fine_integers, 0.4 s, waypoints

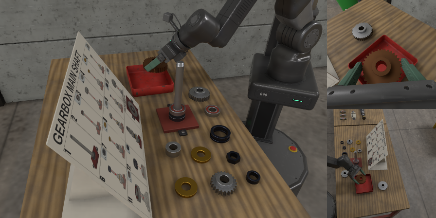R 345 -476 96, -11 -70 -71, -99 15 0, 88. Base. Camera 1137 -200 537, -75 -23 -61, -31 95 2
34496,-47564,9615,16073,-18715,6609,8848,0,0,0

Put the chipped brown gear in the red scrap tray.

34052,-50294,3666,16048,-18676,6651,7842,2,-7,1
